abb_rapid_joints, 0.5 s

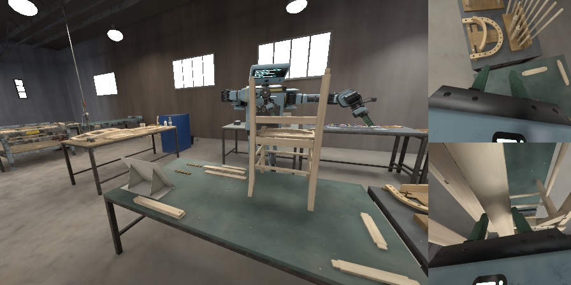R joints 105 23 -92 98 85 -68 6, 491 0 1106, 28 31 -91, -92 35 -16, 51. L joints 91 69 -82 85 56 -75 -115, 545 582 1074, 41 41 -82, 71 -70 0, 43. Torso joints 513. Base. Camera 1718 -299 1248, -96 -12 -24, -12 99 -4
T_ROB_R: MoveAbsJ [105.0,23.0,-91.5,98.0,84.6,-68.1,6.2], vmax, fine, tool0;
T_ROB_R: g_MoveTo 51.4;
T_ROB_L: MoveAbsJ [91.0,68.6,-81.8,84.5,55.7,-74.5,-114.8], vmax, fine, tool0;
T_ROB_L: g_MoveTo 43.2;
Set_torso [513.4];
Set_base [0.0,0.0,0.0];

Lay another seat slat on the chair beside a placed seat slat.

T_ROB_R: MoveAbsJ [101.4,12.5,-93.8,89.0,80.3,-64.7,8.3], vmax, fine, tool0;
T_ROB_R: g_MoveTo 41.5;
T_ROB_L: MoveAbsJ [91.2,68.7,-81.7,84.8,55.7,-74.7,-114.7], vmax, fine, tool0;
Set_base [0.0,0.1,0.0];
